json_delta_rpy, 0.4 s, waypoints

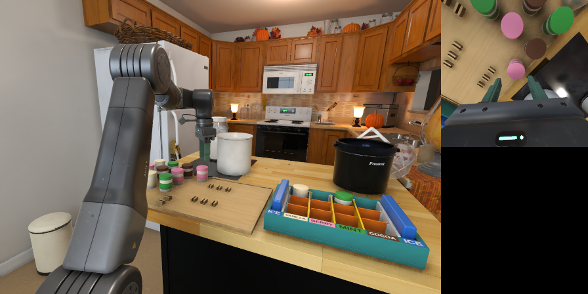R 495 387 112, 0 0 -100, 24 97 0, 57. Base. Camera 66 -331 337, 56 80 -22, 82 -57 2

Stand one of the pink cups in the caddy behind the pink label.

{"arm": {"position": {"x": -4.4, "y": 8.4, "z": -11.1}, "rotation": {"roll": 0.3, "pitch": 0.0, "yaw": 0.0}}, "base": {"forward": 0.0, "left": -0.1, "turn_left": 0.0}}
